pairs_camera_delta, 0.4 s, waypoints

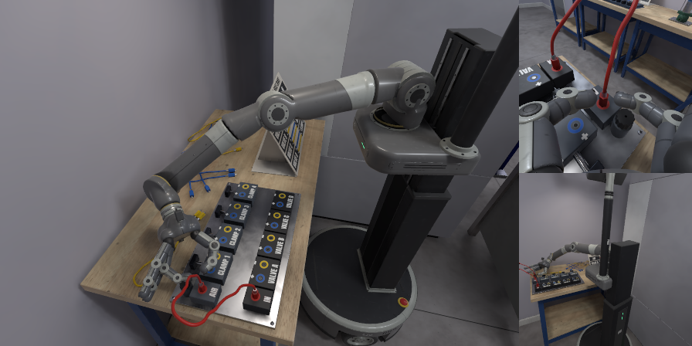R -158 262 704, 46 79 -39, -86 30 -40, 22, tips 0 -24 158, 30 125 157, 0 21 160, -30 125 157. Base. Camera 747, -2 -76 -65

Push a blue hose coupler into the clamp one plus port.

position x=-43 y=-101 z=+102 rotation rx=+7.6 ry=-11.6 rz=+12.7 grip=-1 thumb thumb_x=+0 thumb_y=+0 thumb_z=+0 index index_x=+0 index_y=-1 index_z=+0 middle middle_x=+0 middle_y=+0 middle_z=+0 ring ring_x=+0 ring_y=+0 ring_z=+0 | base forward=+0 left=+0 turn_left=+0.0
